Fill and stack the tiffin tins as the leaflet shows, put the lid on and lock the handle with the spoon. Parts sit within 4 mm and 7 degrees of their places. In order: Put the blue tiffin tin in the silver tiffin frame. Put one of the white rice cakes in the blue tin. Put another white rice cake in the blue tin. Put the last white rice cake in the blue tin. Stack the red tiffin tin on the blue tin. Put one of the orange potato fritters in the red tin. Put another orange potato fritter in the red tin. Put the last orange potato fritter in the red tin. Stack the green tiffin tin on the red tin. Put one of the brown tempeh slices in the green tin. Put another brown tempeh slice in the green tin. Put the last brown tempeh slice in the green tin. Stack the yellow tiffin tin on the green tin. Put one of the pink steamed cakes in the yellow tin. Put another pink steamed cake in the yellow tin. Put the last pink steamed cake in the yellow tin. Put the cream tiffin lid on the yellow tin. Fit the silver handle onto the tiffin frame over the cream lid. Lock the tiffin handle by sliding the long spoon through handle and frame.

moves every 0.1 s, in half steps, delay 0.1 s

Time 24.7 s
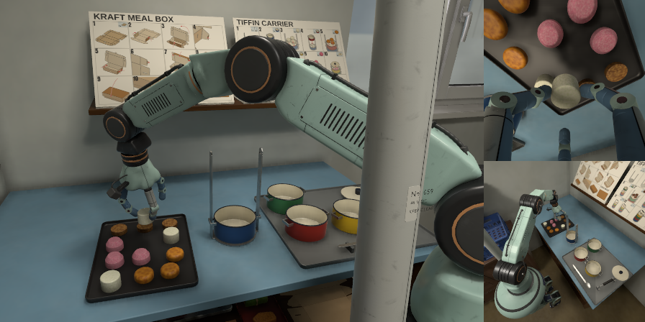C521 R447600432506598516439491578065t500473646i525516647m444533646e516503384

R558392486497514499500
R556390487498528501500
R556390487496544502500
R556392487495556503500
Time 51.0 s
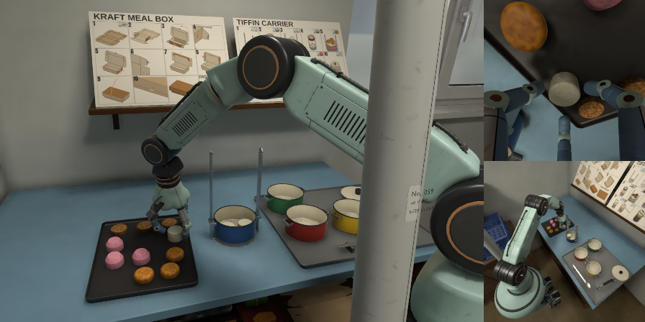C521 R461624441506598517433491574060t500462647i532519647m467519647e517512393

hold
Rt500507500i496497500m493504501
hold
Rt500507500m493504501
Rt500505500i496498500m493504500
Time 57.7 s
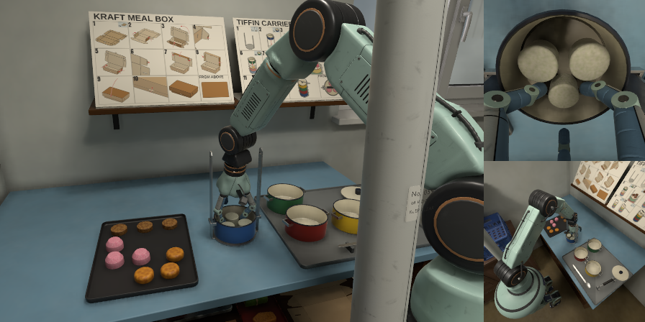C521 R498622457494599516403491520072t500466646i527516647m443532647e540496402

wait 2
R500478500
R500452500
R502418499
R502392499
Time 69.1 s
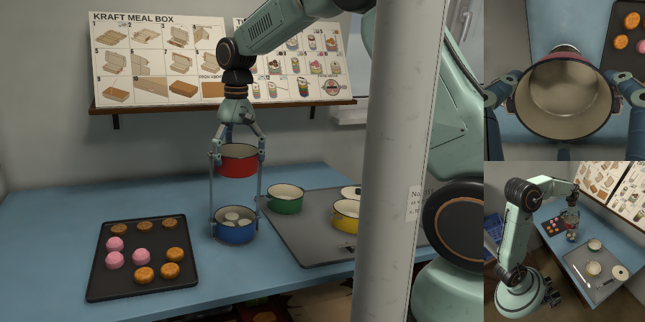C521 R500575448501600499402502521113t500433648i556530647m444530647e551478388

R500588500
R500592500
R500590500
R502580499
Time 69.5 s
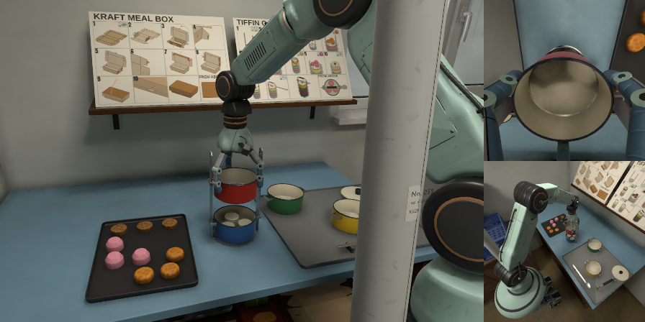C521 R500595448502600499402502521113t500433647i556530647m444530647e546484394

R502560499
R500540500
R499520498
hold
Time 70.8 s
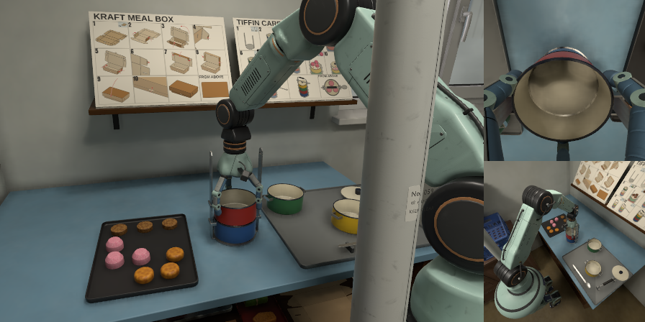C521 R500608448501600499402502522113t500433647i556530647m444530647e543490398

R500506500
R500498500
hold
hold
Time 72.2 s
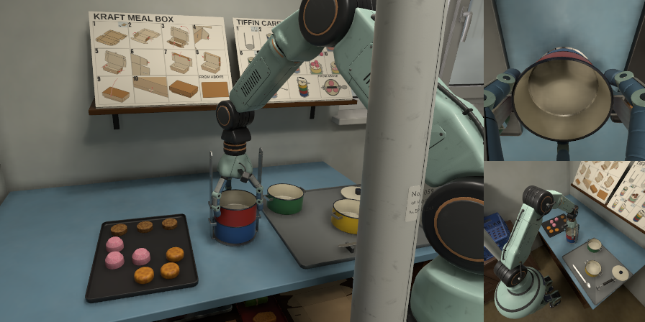C521 R500608448501600499402501522124t500427647i560533647m439532647e543490398

Ri503503500
Ri500501500
hold
R500494500
R500474500
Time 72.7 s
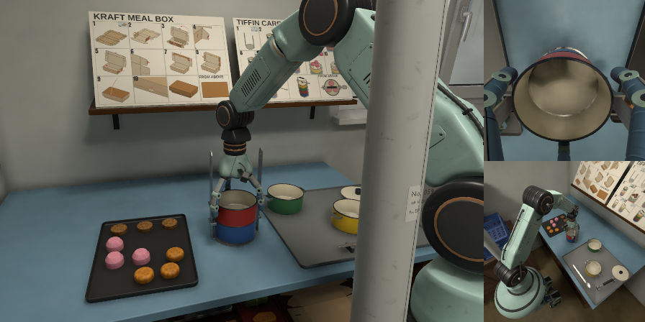C521 R500608448501600499402502522133t500425647i565537647m435537647e543490398

R500448500
R500414500
R500388500
R500374500
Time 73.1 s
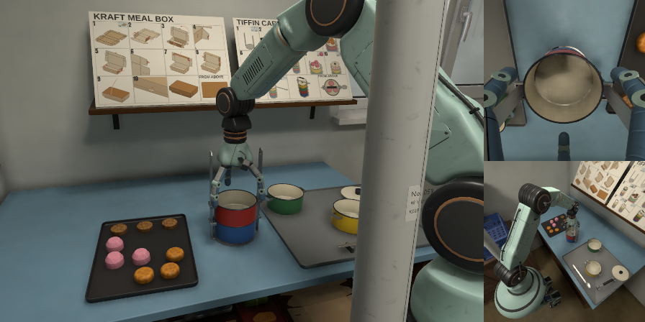C521 R500593449501600499402501522133t500425647i564537647m435537647e548482392

R501378502
R501380502
R500388500
R500414500
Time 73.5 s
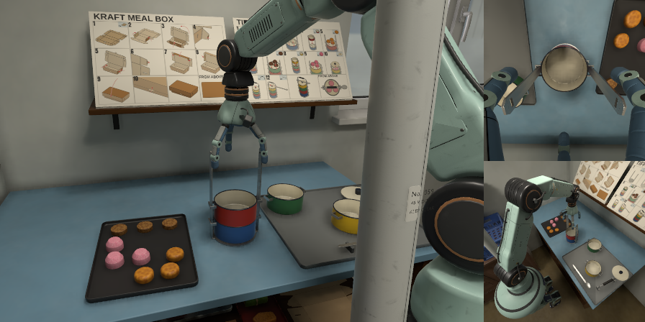C521 R500566449501600500402501522133t500425647i564537647m435537647e553475385

R501446502
R501476502
R500494500
hold
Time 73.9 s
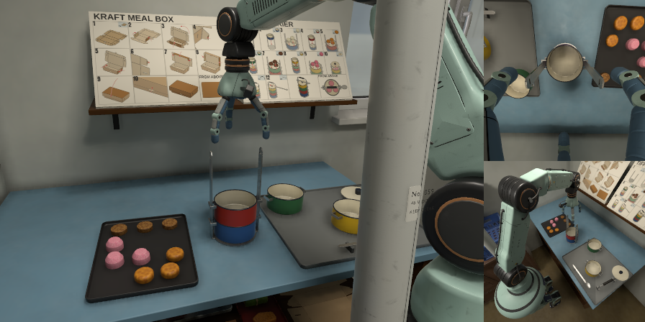C521 R501556449501600499402501522133t500425647i564537647m435537647e554474384

hold
R487510495500504500500t500508500i493497500m507497500
R469520490502512499500t500512500i490495500m510495500
R445534482504522498500i490495500m510495500
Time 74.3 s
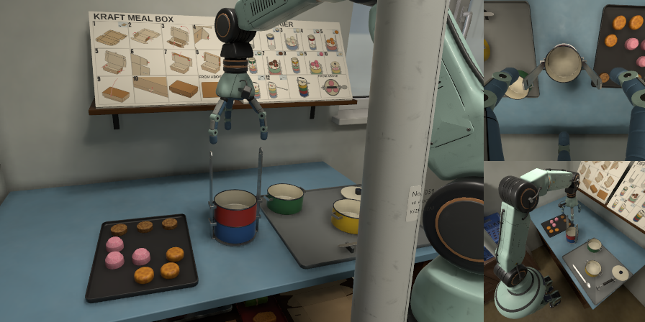C521 R498558447502600499403502526121t500432647i559534647m440534647e552475385

R423546472505528497500t500507500i491494500m510495500
R410554469507532497500t500504500i490494500m510494500
R408556468508534498500t500504500i490494500m510494500
R409558466509534500500t500506500i490494500m510494500
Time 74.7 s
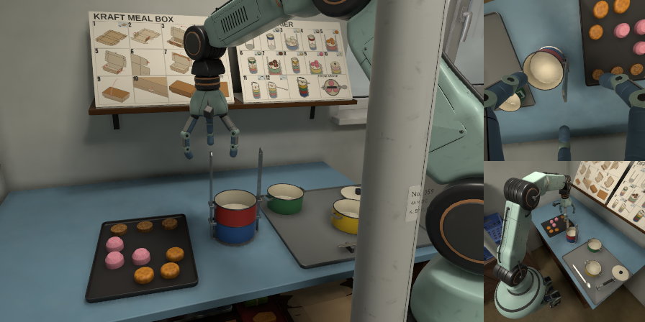C521 R480569441504600503412502547098t500439647i548527647m452528647e541481386

R414562463509536500500t500507500i490494500m510494500
R433572461509536500500t500508500i490494500m510494500
R456580459509534500500t500508500i491495500m509495500
R476592454509536500500t500509500i495498500m505498500
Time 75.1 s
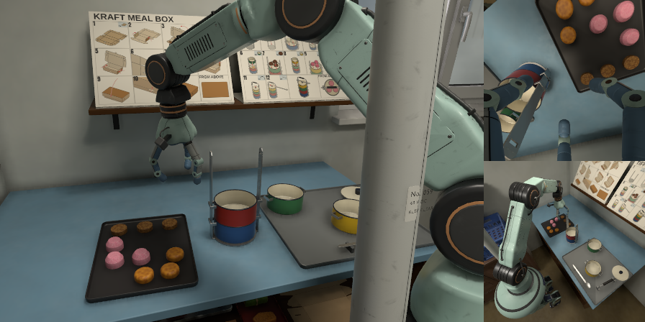C521 R465585432507599508428499569075t500448647i537521647m463521647e529489384

R493598452509536500500t500510500i496498500m504498500
R500596453510532502500t500511500
R501592455508530503500t500503499i494496499m506496499
R502568466505524502500t500505500i499499500m501499500
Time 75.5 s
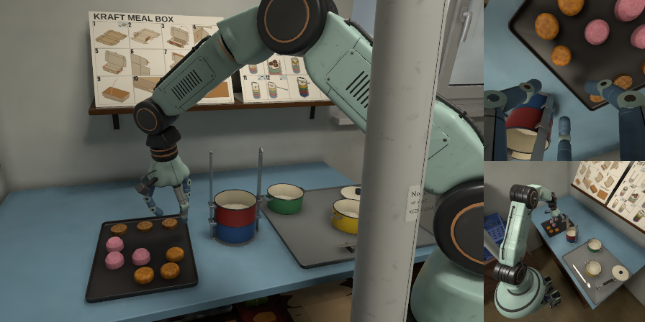C521 R464606423509599513447493585061t500460647i533519647m467519647e523494383

R501544478504516500500t500502500
R501522488t500503500i502501500
R501506497501502502500
hold
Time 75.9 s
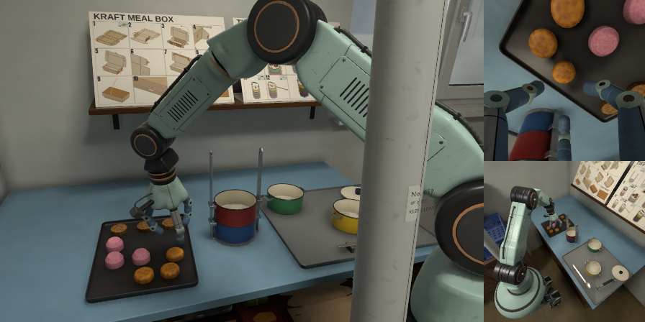C521 R464612419509599514454491588059t500462647i532519647m468519647e521496382

hold
R500514500
R502526499
R502534499
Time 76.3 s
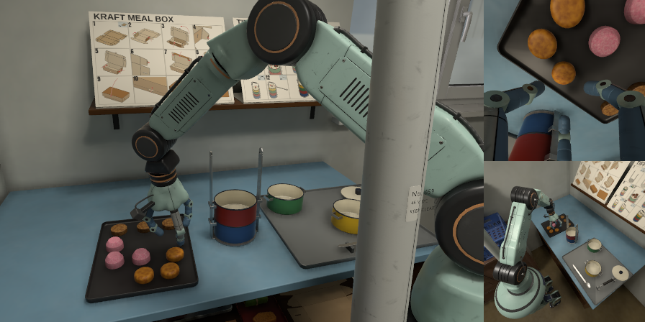C521 R465614419509599514454491588060t500462647i533519647m468519647e520497382

R502538499
R500540500
R498534501
R500530500
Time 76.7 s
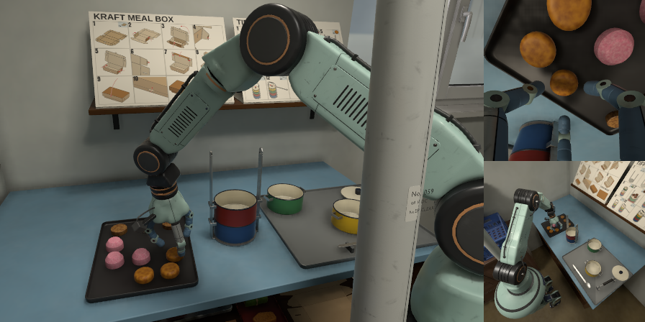C521 R465622419509599514454492588060t500462647i533519647m468519647e517502384

R500524500
hold
R500504500
hold
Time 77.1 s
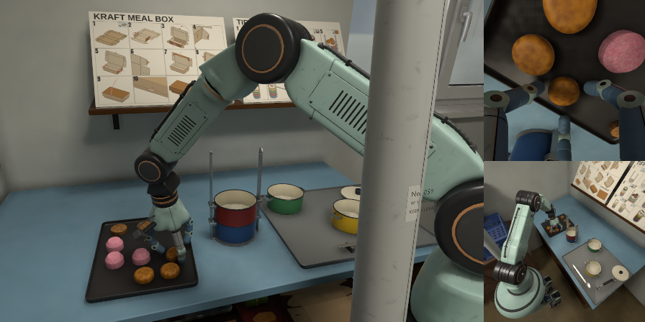C521 R465626419509599514454491588060t500462647i533519647m468519647e516504384

hold
Rt500507500i496498500m494503500
Ri497498501m493504501
Rt500507500i497498501m493504501
Rt500505500i496498501m493504501
Ri495497500m493504500
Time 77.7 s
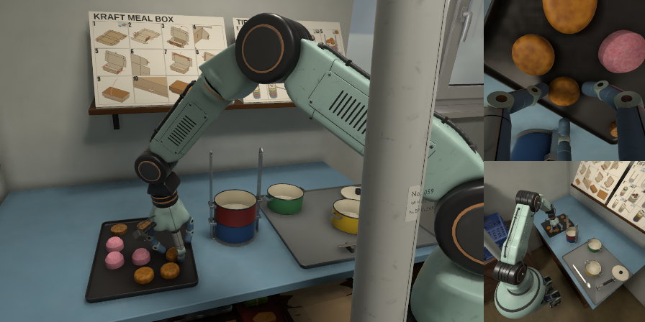C521 R465626419509599514454491588058t500469647i530517647m461522648e516504384

Ri495497500m493504500
Ri495497499m493504500
Ri494497499m493504500
Rt500501499i494496498m493504499
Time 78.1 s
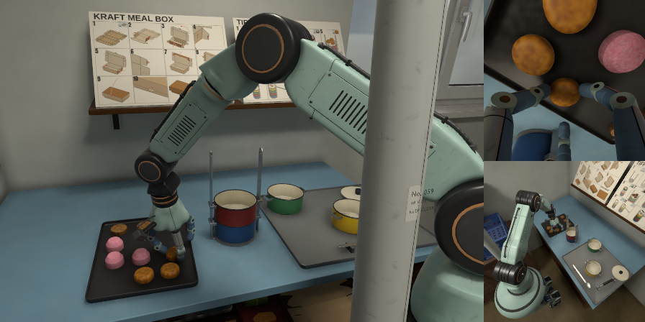C521 R465626419509599514454491588059t500471647i525515648m453527648e516504384

Rt500502499i494496498m493504499
Rt500503499i494494498m493504499
Rt500505498
R500498500i495493498
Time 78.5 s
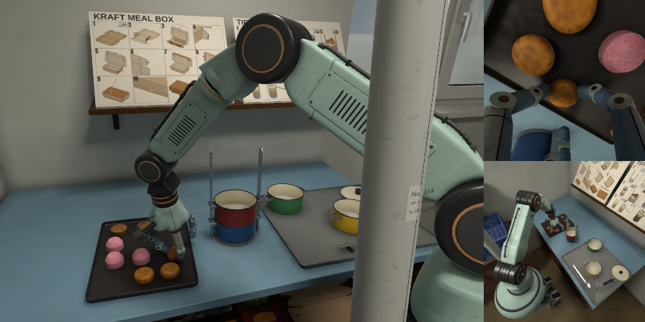C521 R465626419509599514454491588063t500470647i522514647m445531647e516504384

R499488498
R499474498
R503452496500504500500
R507430497500510500500
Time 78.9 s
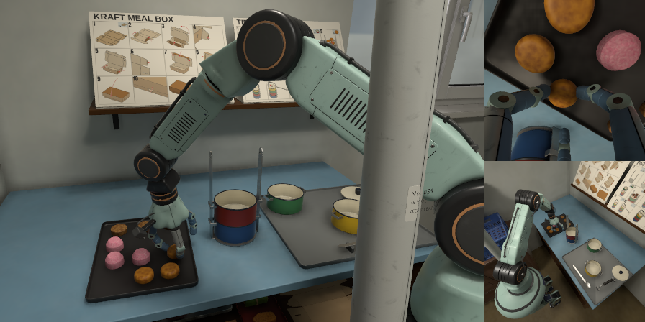C521 R465622419509599514454491588063t500471646i521513647m444532647e518500383

R520414500498524501500
R533404504499538503500
R548400508499552503500
R555398509497560504500
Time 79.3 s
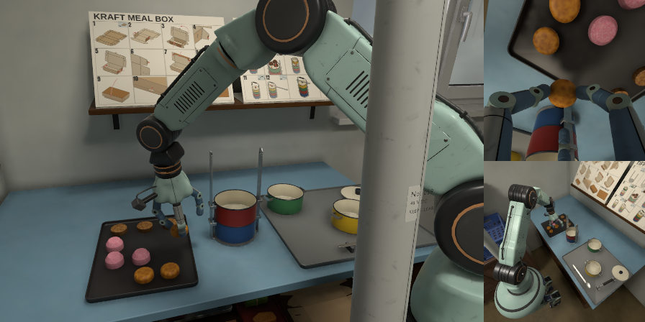C521 R470602419510599512474491596063t500471646i521513647m444532647e528488381

R558392510497566504500
R559394512498566501500
R561394511499566498500
R558396510499564498500
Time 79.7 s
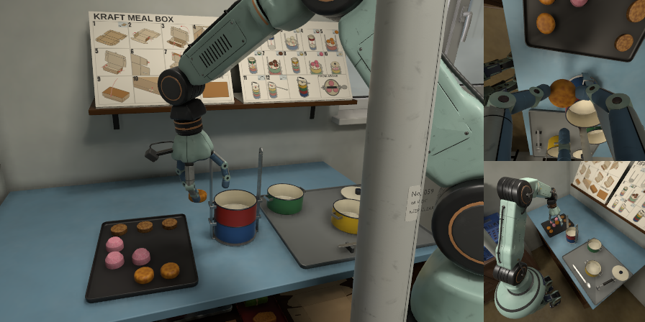C521 R483579422511599505523492597063t500471646i521512647m444532647e542476377

R559398512499562498500
R560404518498556496500
R560424538500540496500
R559454559500524496500
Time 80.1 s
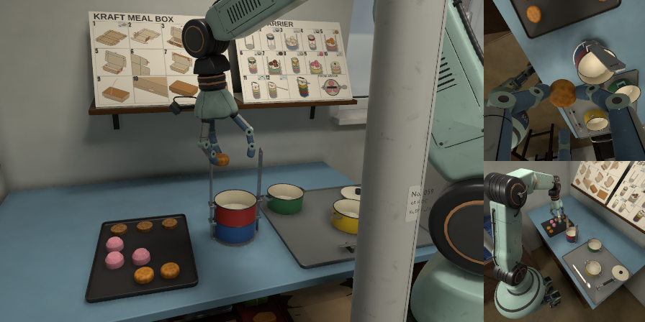C521 R496558425513599499561492579062t500471646i520512647m444532647e553470375

R556480577499512498500
R554498585
R540504572
R527504547
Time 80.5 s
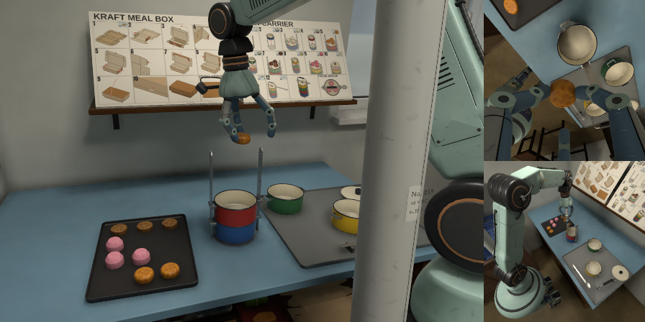C521 R507554442514599498567492574062t500471646i520512647m444532647e555472381

R512502521
hold
hold
hold
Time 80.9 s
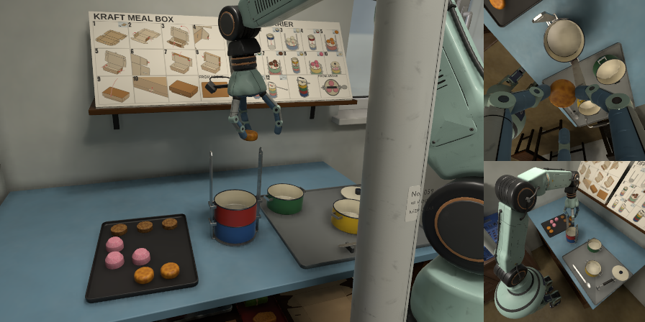C521 R510555446514599498567492574062t500471646i520512647m444532647e555473383

R498524501
R498552501502500499500
R499574503
R498586501
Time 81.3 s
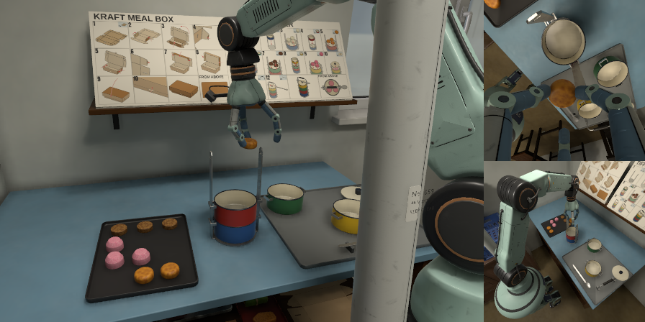C521 R509564446515599499567491574062t500471646i520512647m444532647e553474385

R498590501
R497590504503500501500
R499590503
R498592501
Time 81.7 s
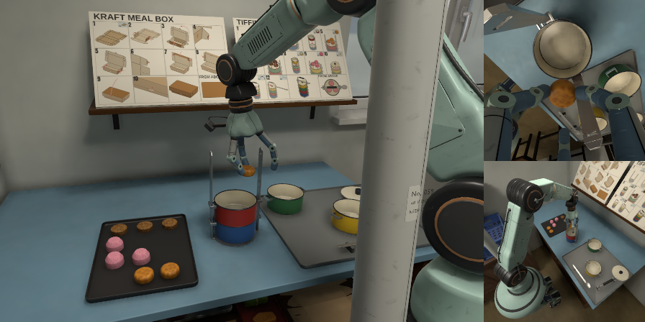C521 R509585447515599500567490574062t500471646i520512647m444532647e549480390

R498586501502500499500
R498580501
R500566500503500501500
R504558500
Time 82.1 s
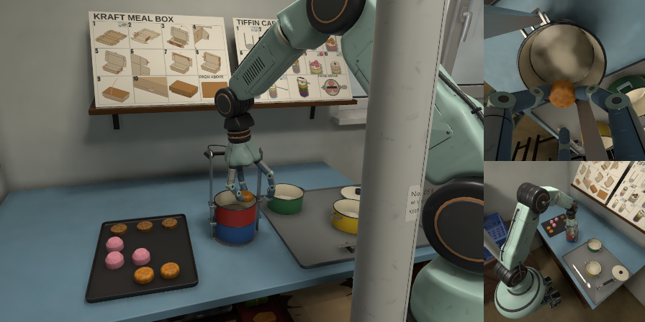C521 R509602447515599500567489574062t500471646i520512647m444532647e544487396

R504544500
R502536499
R500524500
R500514500
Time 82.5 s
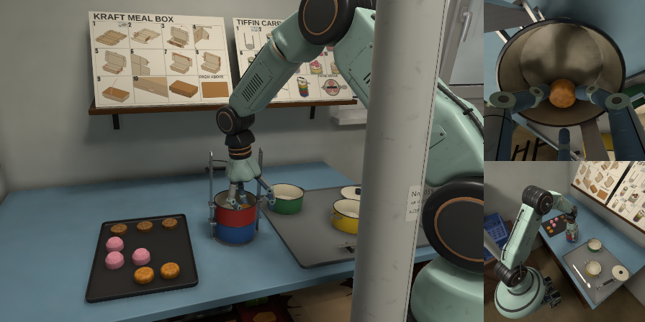C521 R509610447515599501567489574062t500471646i520512647m444532647e542490398

R500508500
hold
hold
Rt500497500i504502500
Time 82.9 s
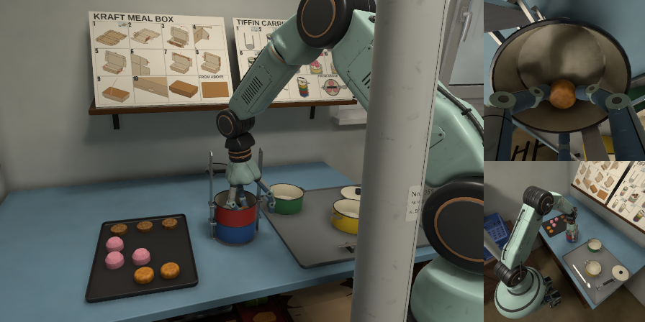C521 R509611447515599501567489574062t500472646i520512647m444532647e542491398

Rt500496500i503502499
Rt500495500
Rt500497500i504502500
hold
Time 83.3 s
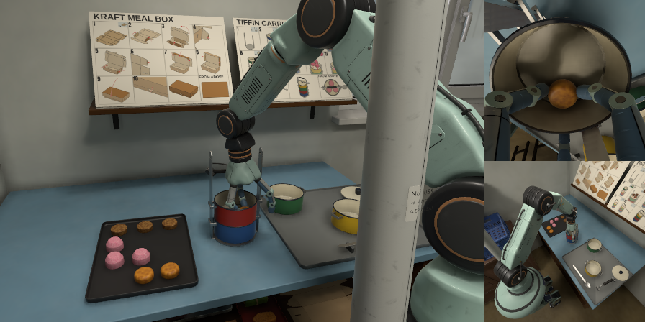C521 R509611447515599501567489574068t500467646i524514646m444532647e542491398

Rt500500501
Rt500500501
hold
hold
R500482500i503502500m505497500
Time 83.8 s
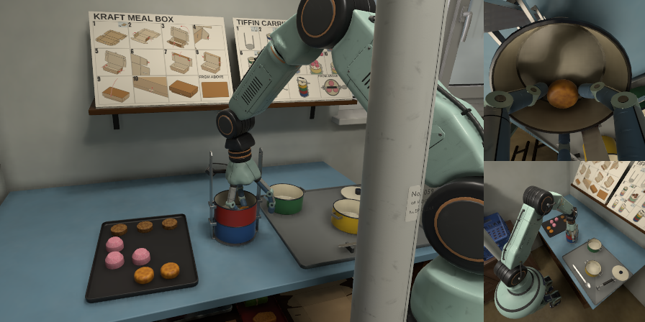C521 R509611447515599501567489574070t500467647i526515646m444532647e542491398

R500460500m510494500
R502430499i502501500
R502406499m510494500
R502390499m510494500
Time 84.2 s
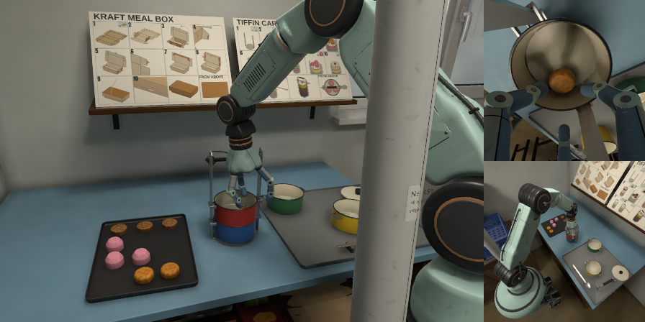C521 R509597447514599501567489574064t500467647i528516646m453527647e546484393

R500384500m510494500
R502380499m510494500
R501382497m511494500
R499396489t500502500i498499500m501500500
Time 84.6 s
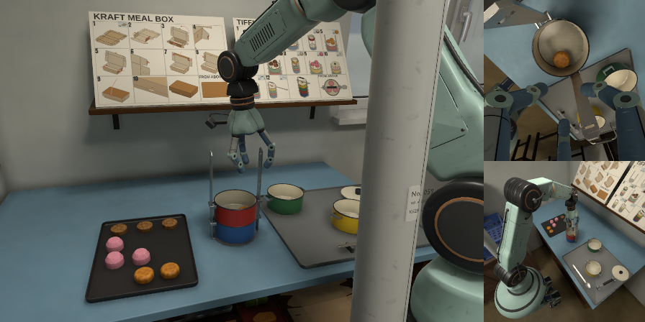C521 R510571447514599501567489574055t500467647i528516646m465520647e553475385

R497408475498498501500t500506498i494496498m504498498
R495440447500496504500t500501500i499500500m502499500
R488474424503494505500t500498500i502501500m506497500
R475510419503492505500
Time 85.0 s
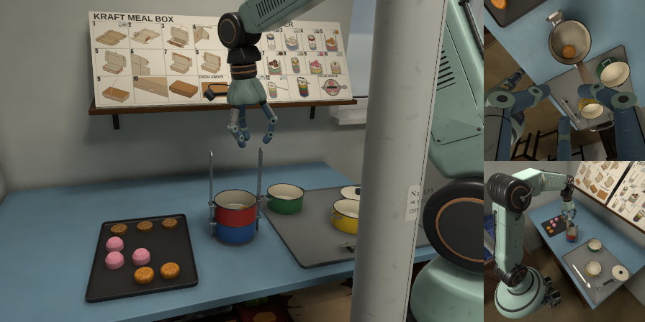C521 R509558436511599503565490575049t500469646i526515646m468518646e558468375

R460540428503490507500m503498500
R443566445504490509500
R433580456504490509500
R428586461503490507500
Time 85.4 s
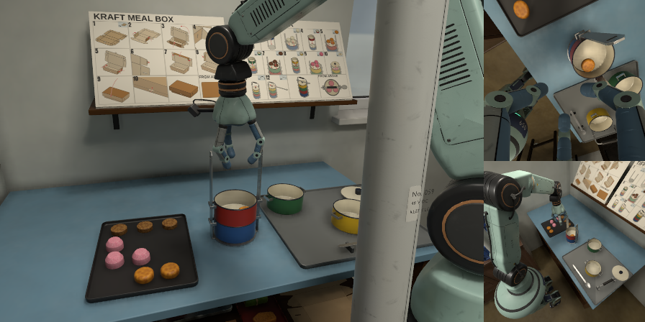C521 R497570423506600507560491580050t500467646i529516646m471516647e555468372

R427588462504490509500
R427588463504490509500
R430586464504490509500
R429588463505490511500
